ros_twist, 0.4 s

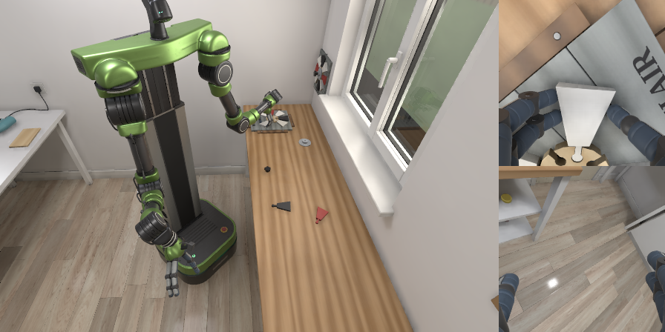R 548 -395 156, 66 -25 -71, 26 -80 53, 126, tips 0 -75 146, 12 74 147, -12 74 147. L 10 703 32, 2 0 -100, -100 -4 -2, 47, tips 0 35 145, 12 -32 147, -12 -27 147. Base. Camera 990 -579 1092, -48 56 -67, 75 67 1

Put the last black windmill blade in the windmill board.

right_twist: {linear: {x: 0.000, y: 0.000, z: 0.000}, angular: {x: 0.00, y: 0.00, z: 0.00}}
right_gripper: {position: 0.126}
right_thumb: {thumb_x: 0.000, thumb_y: 0.000, thumb_z: 0.000}
right_index: {index_x: 0.000, index_y: 0.000, index_z: 0.000}
right_middle: {middle_x: 0.000, middle_y: 0.000, middle_z: 0.000}
left_twist: {linear: {x: 0.027, y: -0.015, z: 0.084}, angular: {x: 0.13, y: 0.00, z: 0.09}}
left_gripper: {position: 0.054}
left_thumb: {thumb_x: 0.000, thumb_y: 0.000, thumb_z: 0.000}
left_index: {index_x: 0.000, index_y: -0.008, index_z: 0.000}
left_middle: {middle_x: 0.000, middle_y: -0.019, middle_z: 0.000}
cmd_vel: {linear: {x: 0.000, y: 0.000}, angular: {z: 0.000}}
